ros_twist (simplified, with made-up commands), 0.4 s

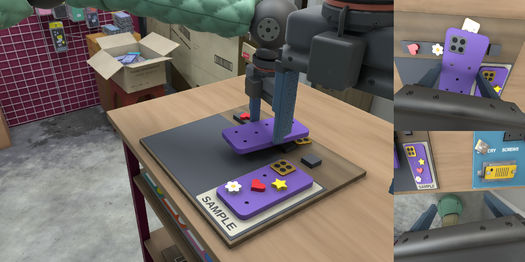R 615 -334 244, 0 0 -100, 0 -100 0, 110. L 835 -85 71, 1 0 -100, -33 -95 0, 81. Camera 352 -451 426, 54 66 -52, 76 -65 -3

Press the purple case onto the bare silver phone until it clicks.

right_twist: {linear: {x: 0.000, y: 0.001, z: 0.000}, angular: {x: 0.00, y: 0.00, z: 0.00}}
right_gripper: {position: 0.110}
left_twist: {linear: {x: -0.144, y: 0.055, z: -0.019}, angular: {x: 0.00, y: 0.01, z: 0.27}}
left_gripper: {position: 0.050}
